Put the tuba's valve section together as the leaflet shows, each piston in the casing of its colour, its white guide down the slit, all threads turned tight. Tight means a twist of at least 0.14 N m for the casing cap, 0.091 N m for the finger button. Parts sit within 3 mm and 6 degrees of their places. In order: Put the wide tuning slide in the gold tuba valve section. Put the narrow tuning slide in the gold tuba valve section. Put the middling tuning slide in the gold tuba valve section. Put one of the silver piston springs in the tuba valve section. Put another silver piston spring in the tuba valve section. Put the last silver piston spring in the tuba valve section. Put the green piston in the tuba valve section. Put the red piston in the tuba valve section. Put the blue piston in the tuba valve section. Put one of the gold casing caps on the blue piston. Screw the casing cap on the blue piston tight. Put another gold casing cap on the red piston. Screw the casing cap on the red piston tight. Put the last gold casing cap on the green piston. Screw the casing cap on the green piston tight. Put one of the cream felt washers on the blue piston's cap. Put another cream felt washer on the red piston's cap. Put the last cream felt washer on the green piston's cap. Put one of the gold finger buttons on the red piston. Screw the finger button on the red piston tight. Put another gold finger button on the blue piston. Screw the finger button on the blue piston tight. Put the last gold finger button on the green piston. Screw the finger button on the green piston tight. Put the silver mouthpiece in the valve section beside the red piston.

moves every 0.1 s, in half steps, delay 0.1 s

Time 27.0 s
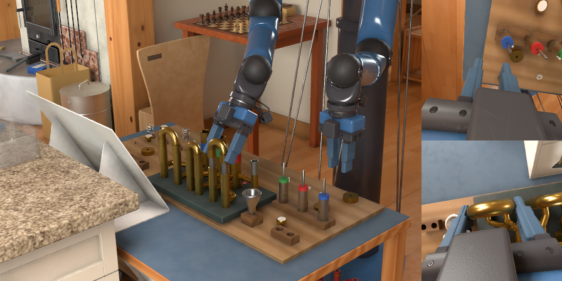C520 R496663644457583464436500576066e533594742 L566661622500600500436500576029e599615693

R500530500
R500522500
R500510500
R500506500500500500500
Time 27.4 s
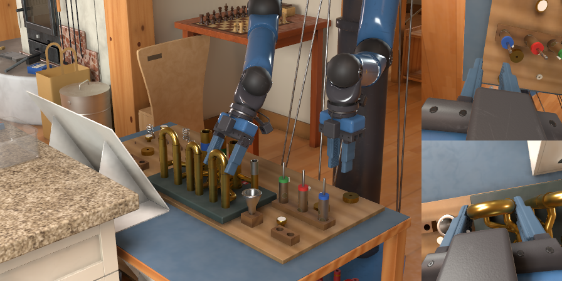C520 R496669644457583464436500577066e533590739 L566661622500600500436500576029e599615693

hold
hold
R499500498
hold
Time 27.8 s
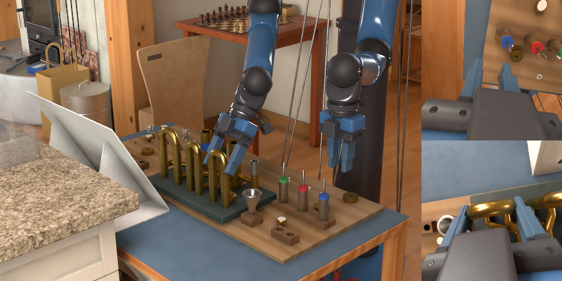C520 R496669644457582464436500577066e533590738 L566661622500600500436500576029e599615693

hold
hold
R500500500
hold
hold
